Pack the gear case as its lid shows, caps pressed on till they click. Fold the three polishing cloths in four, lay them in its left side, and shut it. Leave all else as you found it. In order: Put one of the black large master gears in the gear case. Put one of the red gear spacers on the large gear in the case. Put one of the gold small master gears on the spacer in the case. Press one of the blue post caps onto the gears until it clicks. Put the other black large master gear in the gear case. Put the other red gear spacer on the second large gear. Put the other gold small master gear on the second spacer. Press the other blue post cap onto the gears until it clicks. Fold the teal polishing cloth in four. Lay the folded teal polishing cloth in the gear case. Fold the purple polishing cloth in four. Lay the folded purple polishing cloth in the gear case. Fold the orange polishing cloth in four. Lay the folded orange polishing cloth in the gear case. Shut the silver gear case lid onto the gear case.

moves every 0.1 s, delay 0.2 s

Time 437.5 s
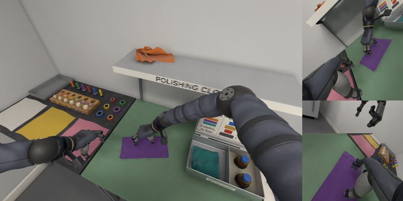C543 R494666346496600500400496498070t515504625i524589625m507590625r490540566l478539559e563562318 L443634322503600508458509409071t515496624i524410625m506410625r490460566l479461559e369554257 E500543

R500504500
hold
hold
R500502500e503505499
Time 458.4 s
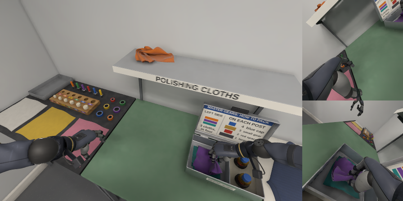C543 R583665323490599504408490537000t515535624i524550625m506550625r490543557l478542552e637566264 L443634322503600508458509409071t515496624i524410625m506410625r490460566l479461559e369554257 E500543

Rt500485499i498514497m500514498r500500502l501499503
Rt500496499i498504499m500506499r500500502l500500501
Rr500500502l500500501
Rr500500502
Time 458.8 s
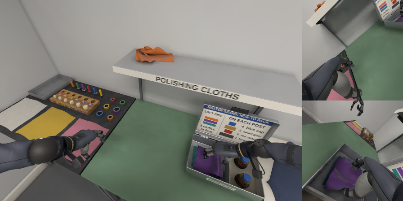C543 R583665323490599504408490537067t515505624i525588625m506586626r490541562l479539559e638566264 L443634322503600508458509409071t515496624i524410625m506410625r490460566l479461559e369554257 E500543

Rr500500502
hold
Rr500499501
Rr500499501
hold
R501500499
hold
R501500500
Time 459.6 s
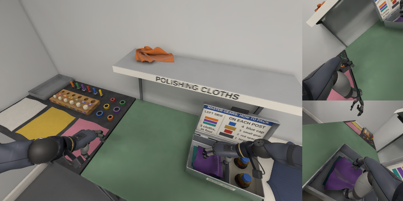C543 R583665323490599504408490537070t515504624i524589626m506589625r490540566l478539560e637566264 L443634322503600508458509409071t515496624i524410625m506410625r490460566l479461559e369554257 E500543

R501500500
R501500499
R501499499
R501499499
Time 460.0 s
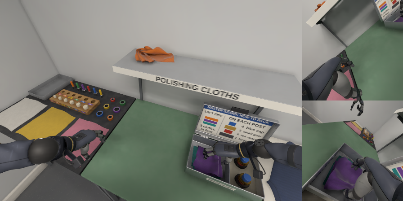C543 R583665323490599504408490537070t515504624i524589626m506589625r490540566l478539560e638566264 L443634322503600508458509409071t515496624i524410625m506410625r490460566l479461559e369554257 E500543

R501499500
R500499500
R500499500
R500499500
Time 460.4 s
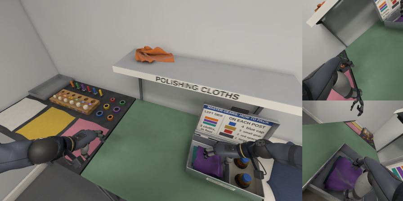C543 R583664323490599504408490537070t515504624i524589626m506589625r490540566l478539560e638565264 L443634322503600508458509409071t515496624i524410625m506410625r490460566l479461559e369554257 E500543

R500498500
R500498500
R500498500
R500497500
R500497500
